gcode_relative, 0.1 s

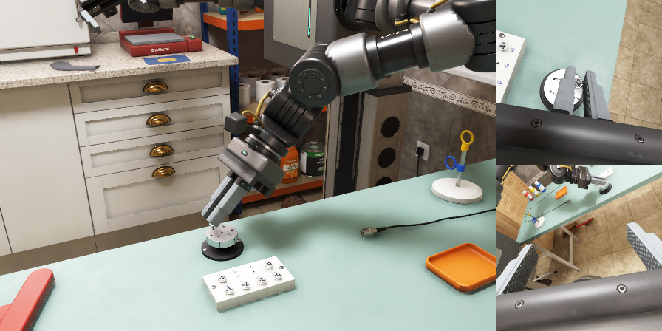R 539 -68 1109, -23 90 -37, 93 9 -37, 110. L 513 440 857, 70 5 -72, 7 -100 0, 12. Camera 712 1038 1224, -36 -84 -41, -91 40 -1

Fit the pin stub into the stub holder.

T2 G91 G1 X0.0 Y0.0 Z0.0 A0.0 B0.0 C0.0 S0.0
